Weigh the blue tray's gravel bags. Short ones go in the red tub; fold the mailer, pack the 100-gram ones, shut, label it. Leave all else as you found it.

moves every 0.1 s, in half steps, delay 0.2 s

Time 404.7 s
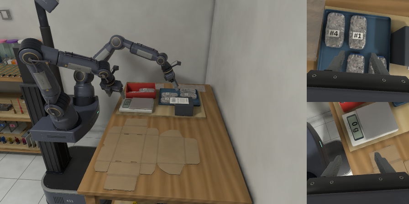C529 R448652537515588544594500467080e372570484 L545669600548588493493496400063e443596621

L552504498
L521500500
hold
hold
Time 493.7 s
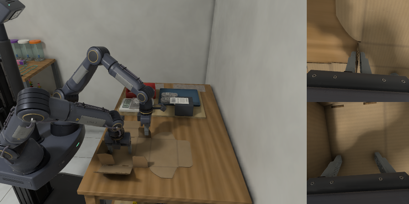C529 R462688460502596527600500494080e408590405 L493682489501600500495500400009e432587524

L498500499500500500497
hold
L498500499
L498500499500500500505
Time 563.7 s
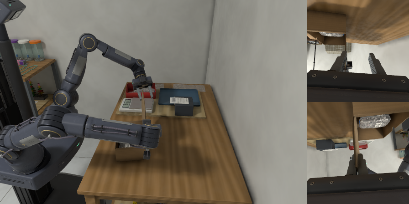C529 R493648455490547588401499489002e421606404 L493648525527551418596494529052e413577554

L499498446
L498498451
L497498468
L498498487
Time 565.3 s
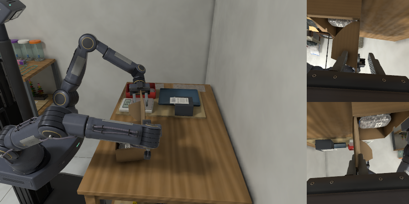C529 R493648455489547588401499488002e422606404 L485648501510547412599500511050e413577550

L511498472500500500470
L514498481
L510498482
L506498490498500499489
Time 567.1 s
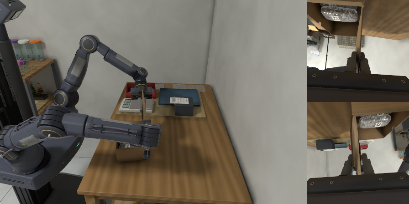C529 R493648455490547588401500489020e421606404 L488648491509547412599500510007e416577547

R509498420501514498500
R513498421501518498509
R516500418500524500500
R532498440500522500510
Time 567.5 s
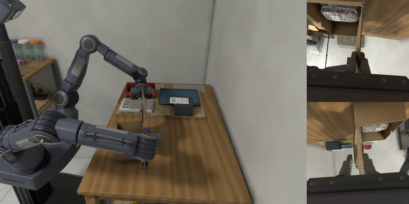C529 R495648440499547588400500499033e419607398 L488648491509547412599500510007e417577547

R559498472500516500500
R560500510500510500500
R529500536
R500496548498500499505
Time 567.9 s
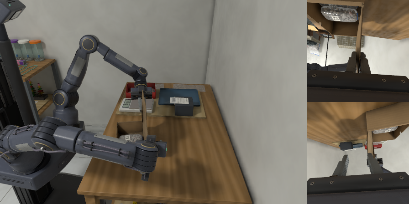C529 R504648429511547588401500513045e420611395 L488648491509547412599500511007e416577547

R492498552
R478500540500494500500
R453498520500480500500
R439496515500472500500
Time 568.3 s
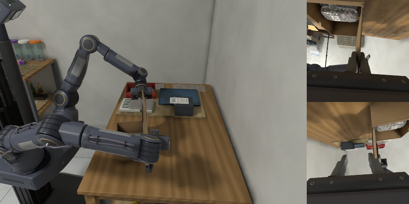C529 R505648439511547587401500513050e422611399 L488648491509547412599500511007e416577547

R439498524500468500500
R447498539500474500500
R461500548502486501500
R471498551502494501488
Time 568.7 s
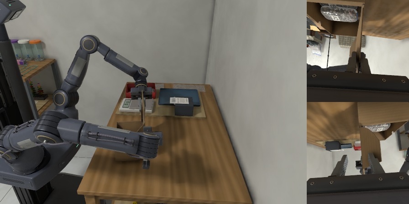C529 R494648444494547588400500493050e420608399 L487648490507547412600500508007e417578547

R476498551
R484498539
R493498517
R499498504
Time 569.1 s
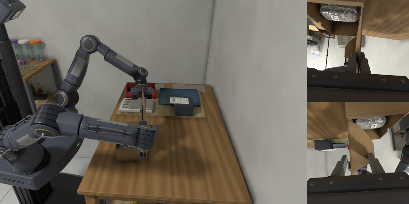C529 R488648454490547588401500489050e418603402 L488648491509547412599500510007e417578547

hold
hold
hold
hold
R486504501502500483500 L489502498503498484500
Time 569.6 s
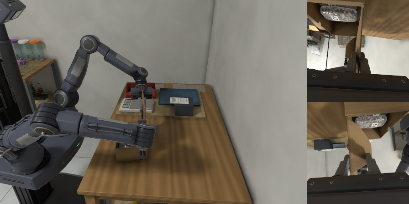C529 R488648455490547588401500489038e418602402 L488648491508547412600500510007e417578547

R474508499504500469500 L477504496504498469500
R467510495503500463500 L470506495505496461500
R469510496505500461500 L471508496505496461500
R471514496505500461500 L474510496505496461500
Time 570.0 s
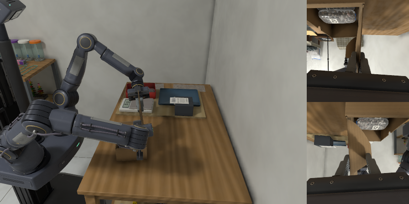C529 R485649455497546589402515489038e413598400 L485648490515546413598485509007e413576548

R471516496505500461500 L474512496505498461500
R471518496503500463500 L476514497505498461500
R473518497503500463500 L476516497505496461500
R473520497503500463500 L476518497503496463500
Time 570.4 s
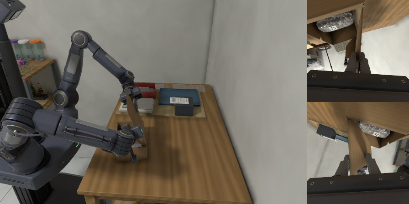C529 R479652454510542590410542490038e404593393 L478650490528543414590458508007e405573552

R476522497503500463500 L477518499503498463500
R477524499505500461500 L480520498503498463500
R480524498505500461500 L480520498502498464500e517504493
R480526498503500463500 L480522498502498462500
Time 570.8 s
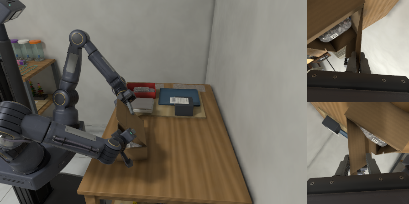C529 R475656454521535591425566492038e398593387 L473654489539536415575434507007e402573554

R481524494504500466500 L481520497502496464500
R490516475503498479500 L489512498500496479500
R500506455
R506502442
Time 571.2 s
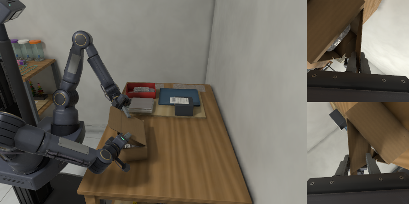C529 R471661453529526592444583494038e395597380 L469659488548527416555417505007e405574553

R505494443500502500486
R499458459
R492420482500502500476
R484410512493504502500
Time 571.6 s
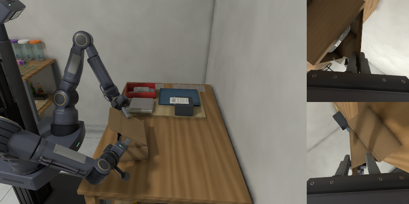C529 R472661442530526592446584494038e393599377 L469659488549527417554416505007e406574553

R478420537485508502475
R476450561479512503500
R471476578473516503500
R470488585469518505500
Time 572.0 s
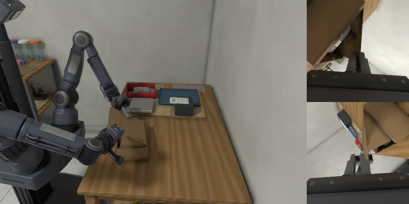C529 R469643446533533588444583490010e383587384 L469659488549527417554416505007e406574553

R470490583469518505497
R468490584469518505500
R470490580470518503495
R472488577473516503500
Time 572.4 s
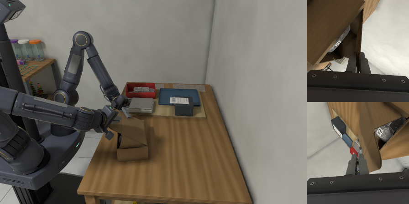C529 R462641464542552574439577480005e373576396 L469659489549527417554416505007e406574553

R475488568476516503500
R474498557480514504500
R464516543485510502500
R462536525490506502500
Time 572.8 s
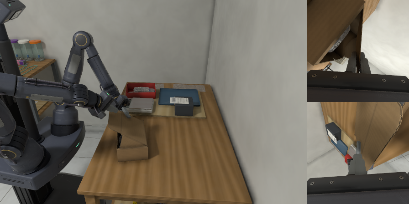C529 R457639479549566557435571473000e368571406 L469659488549527417554416505007e406574553

R464550508
R473556500
R483562498 L499496502498500499500
R497564500
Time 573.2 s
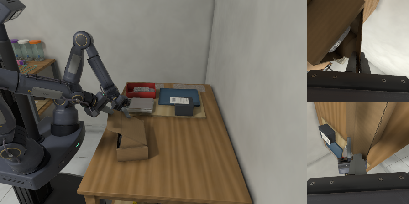C529 R450647484550570551433569472000e367569411 L469659489549527417554416505007e407574553

R514564502
R527556503
R537548503 L500494500
R536534502
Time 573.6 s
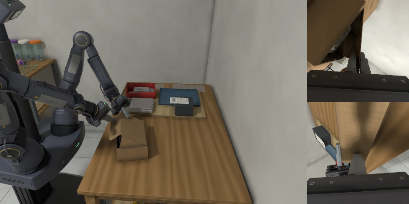C529 R452659484550569551434569472000e374570413 L469659489549527417554416504007e407574553

hold
R503508500 L494498498497502495500
R496506499 L487506497498502485500
R491506498 L484514497500502476500
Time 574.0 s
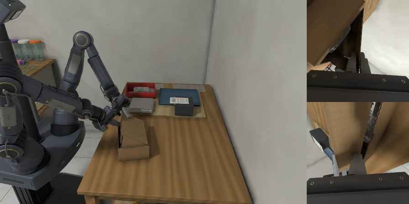C529 R457665485550570551433569471000e384573414 L470659489550527417553416505007e407574553

R490502499 L484520497501502472500
R493498499 L487518497501502477500
L491512498
hold
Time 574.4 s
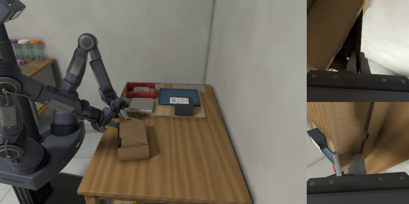C529 R455666485549571551433568471000e384573414 L468662489553519417538408504007e413577552

R500496500 L493502499498500499500
hold
hold
R494468492
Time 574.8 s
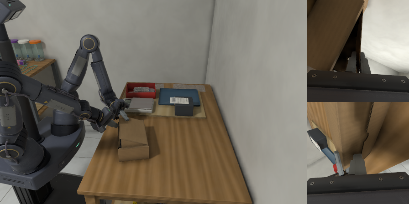C529 R455666485549570551433568471000e384573414 L468663489554518418535407503007e416578551

R492442485
R508440473500498500500
R530454465500496500500
R545474467500496500500
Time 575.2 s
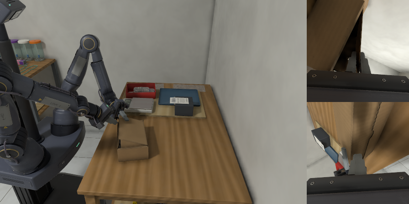C529 R454658482550570551433568471000e378571412 L467663488553518417536407503007e416578551

R545492476
R535512488500498500500
R520524499 L499498502497500500511
R507518501
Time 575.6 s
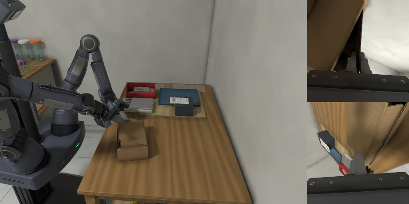C529 R464654476548570552434568470000e379573407 L467663488553518417536407503007e416578551

hold
hold
L498498499
L498498499498500499500
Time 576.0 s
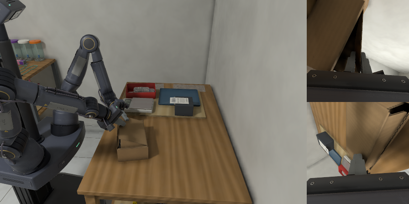C529 R466658476548570553434568469000e383575407 L467663489553518417536407503018e416578551

L496496502
L484494518
L473490537
L467488546
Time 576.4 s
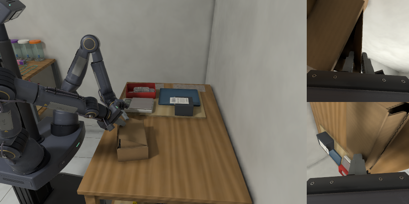C529 R466657476548570553434568469000e383575407 L467663489553517417536407504018e416578551

L469488547
L468490549
R497502500 L476490548
R492516501 L516486554504492495500
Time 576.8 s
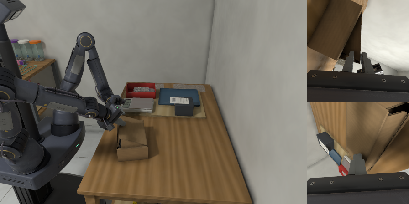C529 R466657476548570552434568469000e383575407 L460661499554517417536407504018e409576556

R486532498 L562482560507482492500
R486540498 L583480563509478492500
R487536499 L586480565509478492503
R490530499 L583482566508476491500
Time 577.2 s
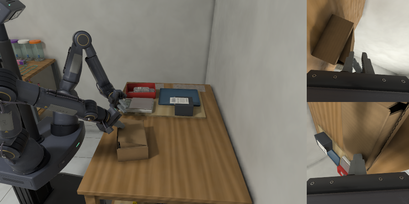C529 R464662476548570553434568469000e385575406 L467658511561518423532405504018e403575558

R493528499 L584486568508476491500
R494526498 L580494570511476491500
R496522499 L578500574511476491500
L574506576508476491500
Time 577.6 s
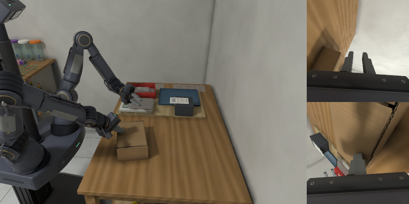C529 R463669476548570553434569469000e389577405 L486655526574518435526403502021e404575558

R497508500 L574512579508476491500
L574514579509476492500
L573516578509476492503
L570516575509476489500
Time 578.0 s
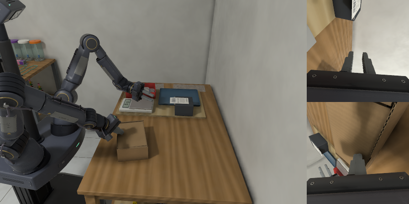C529 R463670476549570553434569469000e390578405 L503657543585517450519402499021e413579559

L567520569508478491500
L558532543505486494500
L549542517503492497500e555542492
L527530500501496498500
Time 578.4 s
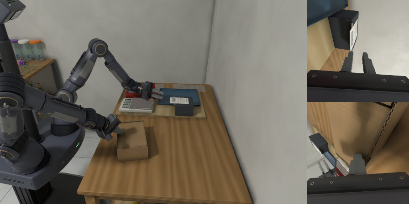C529 R463670476549570553434569469000e390578405 L518661558593514465514401496024e423586560

hold
L497498500
hold
hold
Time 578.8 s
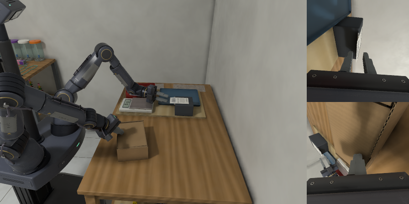C529 R463670476549570553434569469000e390578405 L523666559594514467513401495024e431592559

hold
hold
hold
L498496496
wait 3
R497478500 L511502496
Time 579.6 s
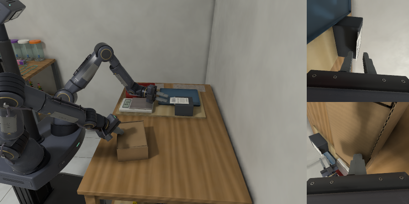C529 R463670476549570553434569469000e390578405 L523666558594514467513401495024e431592559

R497452500 L524504491
R498456499 L529504488
L528504490
L518502492
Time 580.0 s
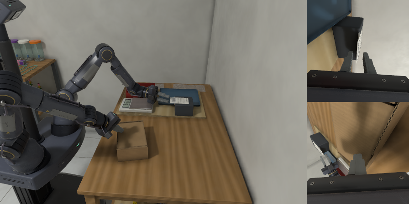C529 R462666476548570552434568469000e386576406 L526667558593514467513401495024e432593558

hold
hold
L497498500500500500476
hold
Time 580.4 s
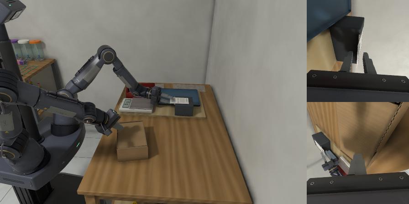C529 R462664476548570552434568469000e385576406 L530668556594514467513401495024e435595557

hold
hold
hold
hold
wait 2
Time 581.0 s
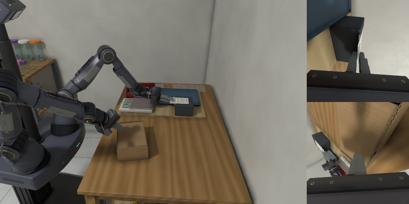C529 R462664476548570552434568469000e385576406 L530668556594514467513401496002e434595557

hold
hold
R504498490490490496500 L497494500
R509496481478480494500e503500500 L494480500
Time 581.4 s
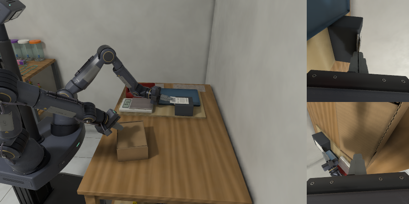C529 R462664476548570552434568469000e385576406 L530667556594513467512401496000e434595557

R513494477473474495500e506502500 L492464501
R510494477474474496500e506502502 L489454501
R511496475474474496500 L487438502
R510496477476476494500 L483426501
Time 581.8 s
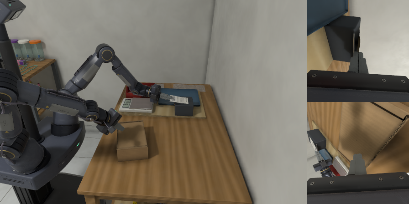C529 R464663473544575549440565453000e385576406 L529664556594514467513401496000e432592557

R510496477476476494500 L471428485502510501500
R511494475474476496500 L458438466502520501500
R513494474473476495500 L448466447502530501500
R511496475476476494500 L446492434503536500500
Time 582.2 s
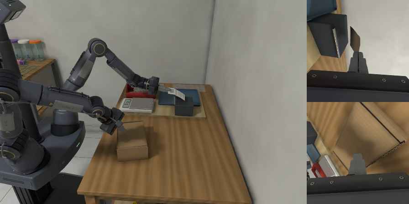C529 R467662468538583542453556432000e386576407 L525650556593514465513401495000e421584557

R513494477476474494500 L443504428503538500500
R513494477474474496500 L442506430502538501500
R511494475474476496500 L442504433500538500500
R511494475476476494500 L442504433500540500500
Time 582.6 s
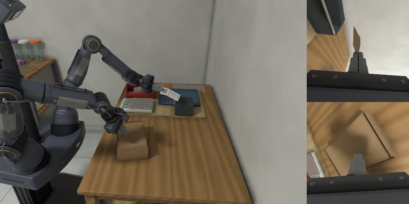C529 R470661463534588532470543415000e388576408 L514646543581516444512401490000e415580557

R513494474474476493500 L443506431502540501500
R513494474474476493500 L445506430502538501500
R514494475473474495500 L444506427502538501500
R513494477474476496500 L446506428502538501500
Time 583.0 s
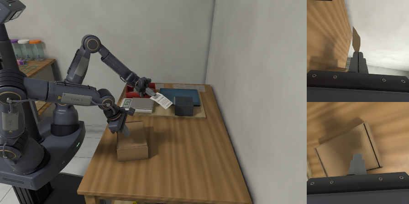C529 R473660457532592521488526404000e390577409 L502647529563517424509401486000e415580558

R513494477476476494500 L449506431502538501500
R513492477477478496500 L453504429503538500500e522504482
R507494483484486497500 L453506426503540500500
L452506428502538501500
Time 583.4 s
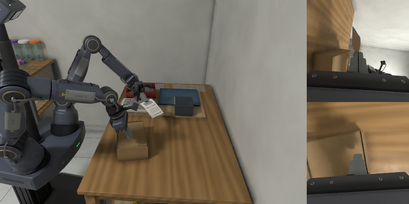C529 R476659452533594509507507400000e392577411 L491649514539518410506402483000e416580556

L452506428502538501500
L452504428502538501500
L453504429502538501500
L455506436502536501500
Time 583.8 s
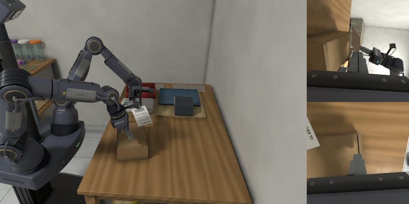C529 R477659450534594504513500401000e393577412 L481651498512520403501402480000e421581552

L472504462503522500500
L489500485
hold
hold
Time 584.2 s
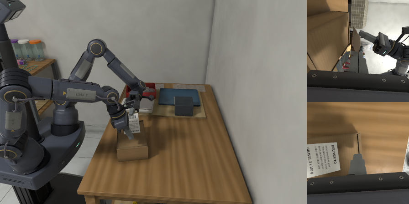C529 R477659450534594505513500401000e393577412 L473652486488521403497402479000e425583548

hold
L497498500
R496502510 L497510500
R493510529500498500500 L497532497
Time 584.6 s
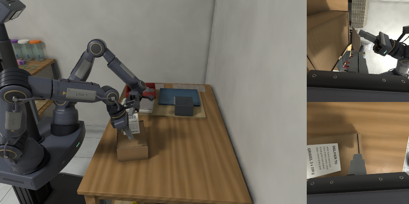C529 R477659450534594505513500401000e393577412 L473652486488521403497402479000e425583548

R493516542 L498546496
R491516543 L497544497
R492512533 L497540500e528522490
R495506517 L497540500
